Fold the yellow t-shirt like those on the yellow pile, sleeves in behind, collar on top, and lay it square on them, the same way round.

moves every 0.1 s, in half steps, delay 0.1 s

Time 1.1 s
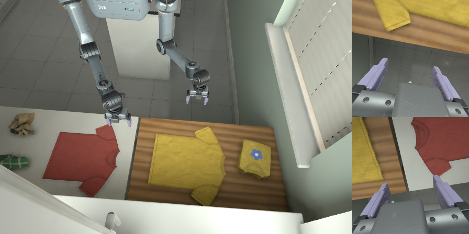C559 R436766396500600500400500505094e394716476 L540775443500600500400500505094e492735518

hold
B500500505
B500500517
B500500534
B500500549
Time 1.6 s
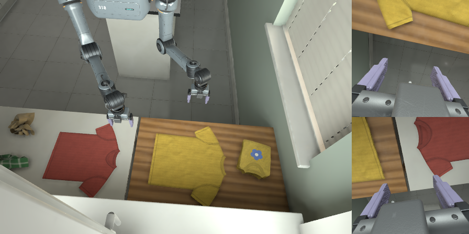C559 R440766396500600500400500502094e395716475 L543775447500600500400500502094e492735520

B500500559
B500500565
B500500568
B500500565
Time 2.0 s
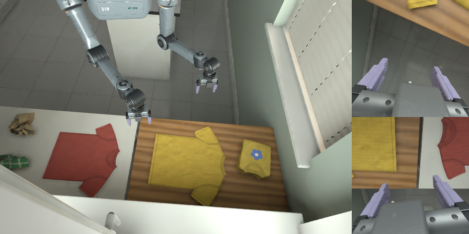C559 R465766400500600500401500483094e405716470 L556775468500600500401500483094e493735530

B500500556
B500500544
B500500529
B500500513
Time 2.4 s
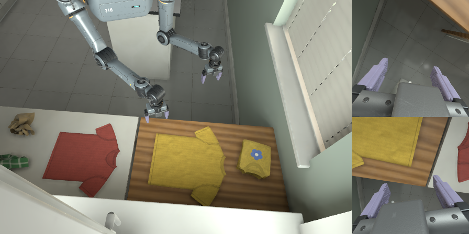C559 R485766407500600500405500468094e416716466 L565775489500600500405500468094e492735541

hold
hold
hold
hold
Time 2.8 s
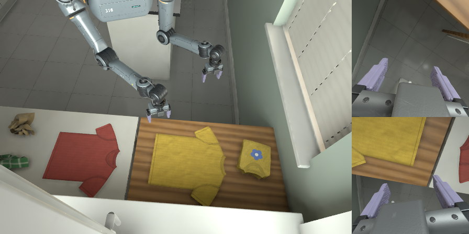C559 R486766407500600500406500467094e417716466 L565775490500600500406500467094e492735542

R500500500500498500500 L501500496500504500500
R500502500500496500500 L499498492500508500500
R500502500500494500500 L499498486500512500500
R499502502500490500495 L498498483500514500495
R499502502500488500500 L499498479500518500500
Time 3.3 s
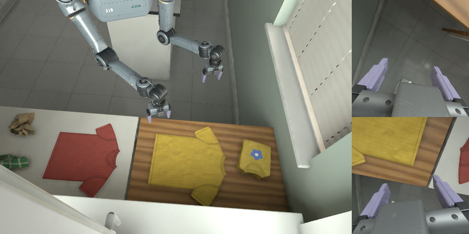C559 R486766408500600500407500464094e417716466 L565775489500600500404500472094e492735541

R499504502500488500492 L500496474500522500492
R499504502500486500500 L501496470500524500500
R499504502500482500500 L500496469500528500497
R499504502500482500497 L499494466500530500500
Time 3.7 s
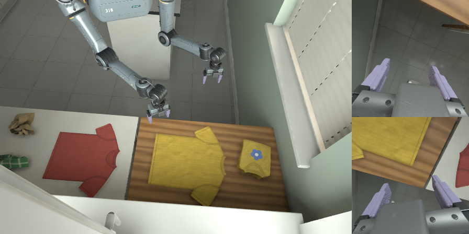C559 R486767408500600500411500455086e417717466 L565774483500600500401500487086e494735538

R499504502500482500494 L499494463500532500496
R499502502500480500500 L498496462500532500500
R499502502500480500496 L498496462500532500497
R499502502500480500500 L499496463500532500500
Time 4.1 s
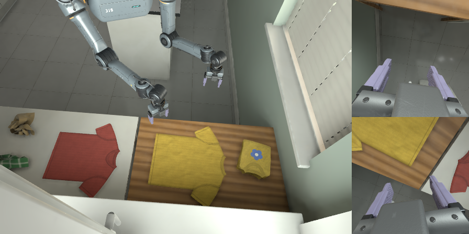C559 R486767408500600500418500443080e417717466 L565773475500600500401500511079e497734534

R499504502500480500497 L500494462500534500497
R499502502500480500500 L499494463499534502500
R499502502500480500497 L499494463499532502496
R499502502500480500500 L498496462500532500500
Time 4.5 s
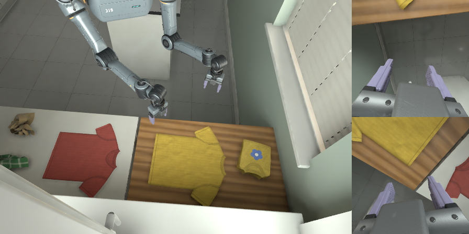C559 R486768409500600500428500431073e417717466 L564772467500600500407500536073e500733528

R499502502500480500496 L498496462498532499497
R499500502500480500500 L500494462498532499500
R497500503500482500497 L499494463500532500497
R499500502500482500500 L500494462500532500500
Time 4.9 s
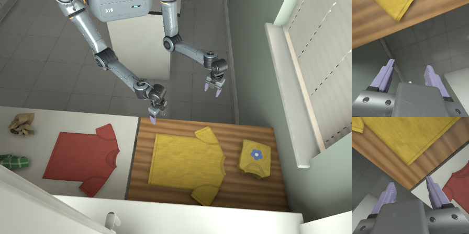C559 R485768409500600500440500420066e416717466 L564771459500600500419500558066e503732523

R499500502500480500497 L499496463500532500496
R499498502500480500500 L499496463500534500500
R499498502500480500496 L498494462500534500497
R499500502500480500500 L498494462500532500500
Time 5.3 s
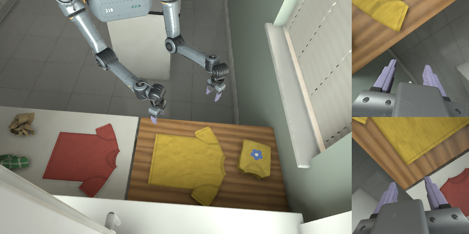C559 R485768410500600500452500412060e416717466 L564770451500600500436500577059e506730517

R499500502500480500497 L499494463500532500497
R499498502502480501500 L499494463500532500500
R499498502502480501497 L499496463500532500496
R499496502500482500500 L500494462497532500500
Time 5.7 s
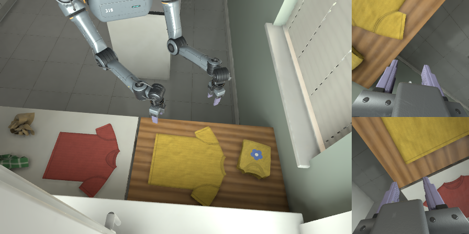C559 R485768410500600500466500406053e417717466 L564769442500600501457500590053e509728511

R499498502500482500497 L500494462497532500497
R500498503500480500500 L498496465500532500500
R502496501500482500497 L499496466500530500500
R502496504501484498500 L500496469500526500500
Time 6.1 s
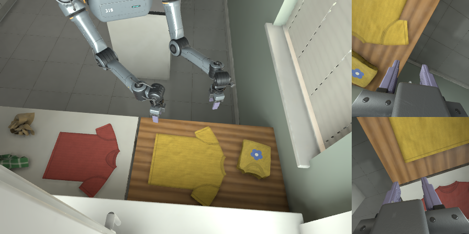C559 R484768410500600500480500402047e417717466 L563768434500600500480500598046e512724505

R502496504501486498500 L500496474500522500500
R505496504 L499498486500514500500
R499500502500500500500 L499502502500500500497
R500500500 L500500500500500500497
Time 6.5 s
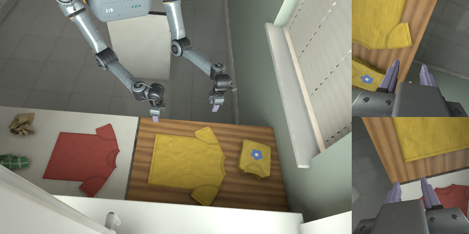C559 R483768410500600500486500401044e417717466 L563767431500600500490500600046e514723502

hold
hold
hold
R502502501 L500502500
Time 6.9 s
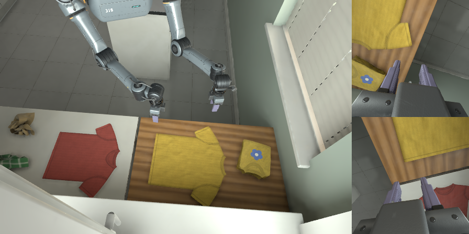C559 R483768410499600500486500401044e417717466 L563767431500600500490500600043e514723502

R502510501e500510500 L500510500e500510500
R500522500e500522500 L500522500e500524500
R500534500e500536500 L499534502e500536500
R500540500e500540500 L499542502e500540500
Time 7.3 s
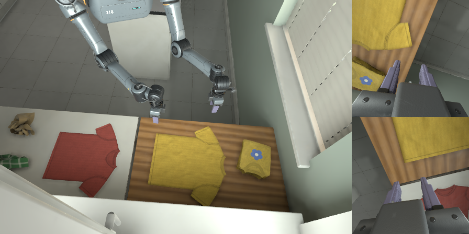C559 R483771410499600500486500401044e417719466 L563771430500600500490500600043e514725503

R500550500e498542499 L502550501e503542503
R500550500e497540497 L500550500e503542503
R500542500e498540499 L500544500e502540501
R500538500e500540500 L500540500e500540500
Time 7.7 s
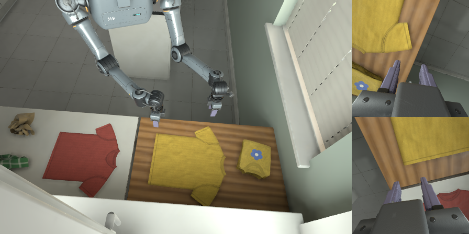C559 R484782410500600500486500401044e416728466 L563781431500600500490500600043e514734503

R500540500e500540500 L500540500e500540500
R500540500e500540500 L500538500e500540500
R500540500e500540500 L500538500e500540500
R500542500e500540500 L500542500e500540500
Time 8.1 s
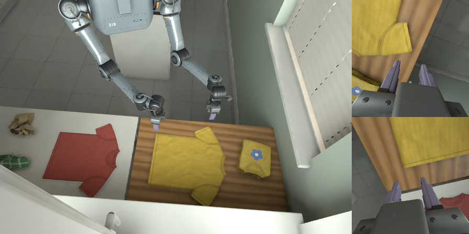C559 R484790410500600500486500401044e416737466 L563790431500600500490500600043e514743503

R500540500e500540500 L500540500e500540500
R500538500e500540500 L500538500e500540500
R500538500e500540500 L500538500e500540500
R500538500e500540500 L500540500e500540500
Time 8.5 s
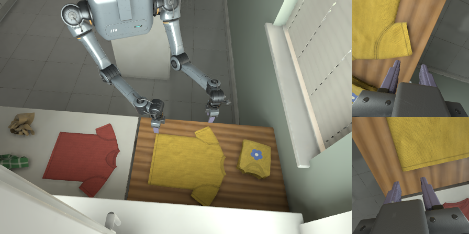C559 R484799410500600500486500401044e416746466 L563799431500600500490500600043e514752503

R500540500e500540500 L500540500e500540500
R500540500e500540500 L500540500e500540500
R500540500e500540500 L500538500e500540500
R500538500e500540500 L500538500e500540500
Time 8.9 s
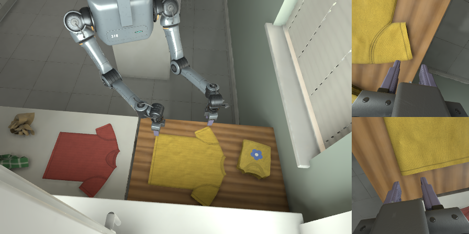C559 R484808410500600500486500401044e416755466 L563808431500600500490500600043e514760503

R500534500e502540501 L500534500e498540499
R500526500e505540504 L500526500e497538495
R500516500e503526503 L501514498e498524496
hold
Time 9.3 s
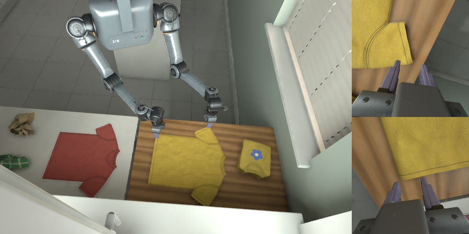C559 R483815410499600500486500401044e417763466 L563815431500600500490500600043e514769502

hold
L500502500
R502500501
hold
R498500499 L498502499 B500500501
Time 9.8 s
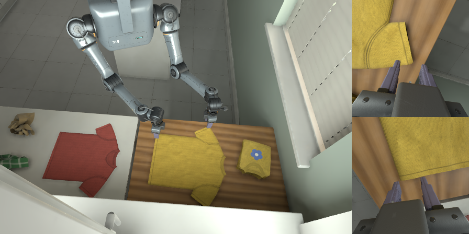C559 R483815410499600500486500401044e417765466 L563815430500600500490500600043e514770502

R493500496500502500500 L492502491500502500500 B500500505
R484500494500504500500 L486500483500504500500 B500500510
R478500492500506500500 L482500478500506500500 B500500513
R479502491 L483500476500506500500 B500500513
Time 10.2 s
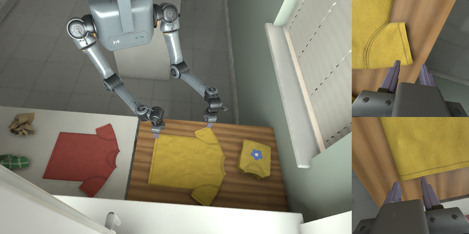C559 R483815410500600500486500401044e417765466 L563815431500600500490500600043e514770503

R485502493500504500500 L487500481 B500500509
R493500496500502500500
hold
hold
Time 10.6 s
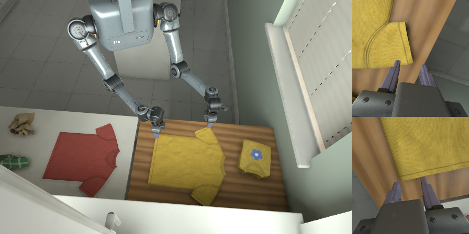C559 R483815410500600500486500401044e417766466 L563815430500600500490500600043e515769503

L500502500
hold
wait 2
R500502500500500500497 L501502496500502500500
R502504501500498500497 L501504493500504500500
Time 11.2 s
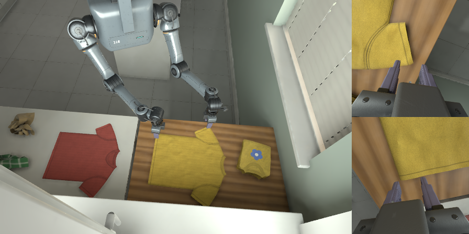C559 R483815410500600500486500401044e417766466 L563815430500600500490500600043e515769503

R503508500 L502506488500506500500
R503510500500498500500 L503510487500508500500
R503514500500498500500 L503514487500510500500
R504518501500496500500 L501518486500510500500
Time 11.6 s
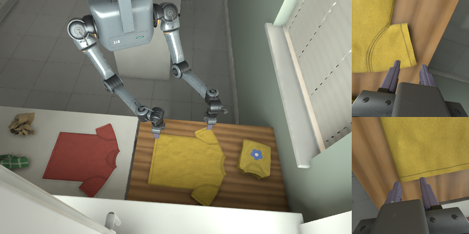C559 R484817410499600500488500401041e417766466 L564817428500600500496500600043e517768502

R502520501 L500520490500510500500
R502522501500498500500 L502522491500510500500
R502526501501498498500 L501526493500510500500
R501528498501496498500 L501528496498510499500
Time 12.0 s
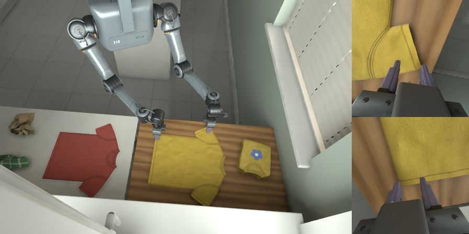C559 R484821410499600500490500401041e416766465 L564822425500600501503499600043e520766501

R501524498 L500524497498508499500
R500518500 L501518498500504500500
L501508498
hold
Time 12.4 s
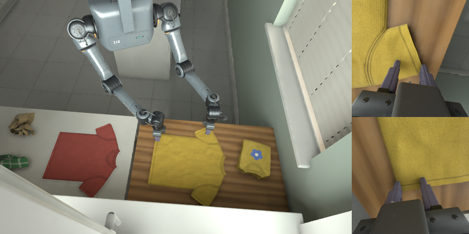C559 R484826410500600500491500400041e415766463 L564826425500600500508500600043e522765502

hold
hold
R500502500 L500502500
R500504500 L500504500
L500506500
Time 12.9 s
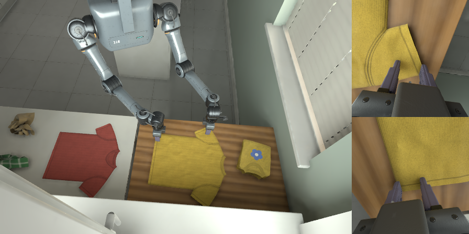C559 R485826410500600500491500400041e415766463 L564826425500600500508500600043e522765502

R500502500 L500508500
R500504500 L500508500
L500506500
R500502500 L500506500
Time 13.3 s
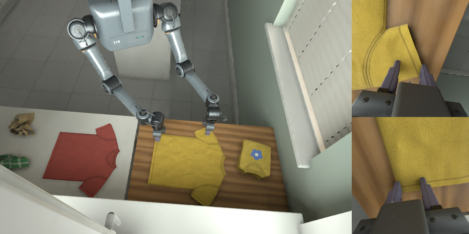C559 R484827410500600500491500400041e415766463 L564828425500600500508500600043e523765502

R500502500 L500504500500502500497
R500504500
R500504500 L500504500
R500504500 L500504500500500500496
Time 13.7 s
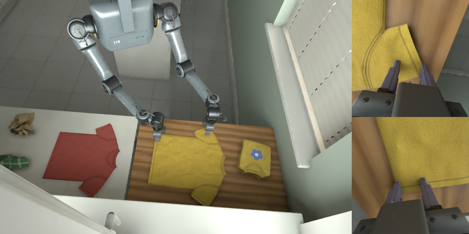C559 R485828410500600500491500400041e415766463 L564828425500600500509500600043e523765502

R499504502 L499504502
R499504502 L499504502500500500503
hold
hold
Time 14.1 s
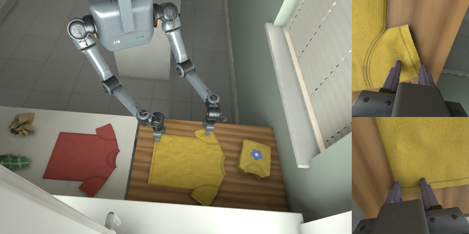C559 R485828410500600500491500400041e415766463 L564829424500600500509500600039e523765502

hold
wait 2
R500502500500500500495 L500506503500500500493
R500504500
hold
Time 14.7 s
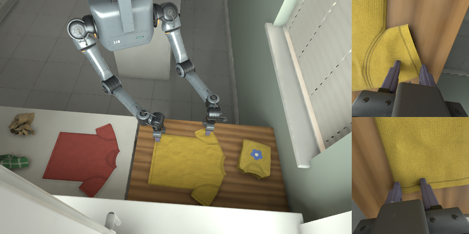C559 R485828410500600500491500400041e415766462 L564829424500600500509500600042e523765502

R499504502 L497506503500500500504
hold
hold
R497504503500500500494 L497508503502500501495
